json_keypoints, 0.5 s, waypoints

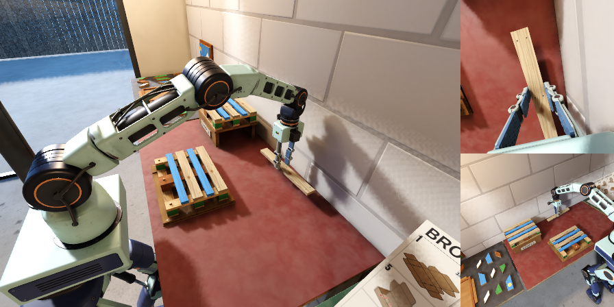R 684 118 73, 0 1 -100, 100 6 0, 35. Base. Camera 219 -451 630, 31 75 -59, 92 -39 -1
{"arm": {"points": [683.8, 117.5, 192.6, 656.3, 116.4, 72.6, 711.3, 119.7, 72.6]}, "base": [0.0, 0.0, 0.000]}

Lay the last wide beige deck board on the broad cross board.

{"arm": {"points": [583.3, 146.5, 241.6, 572.6, 146.4, 121.7, 592.6, 147.6, 121.6]}, "base": [0.0, 0.2, 0.000]}
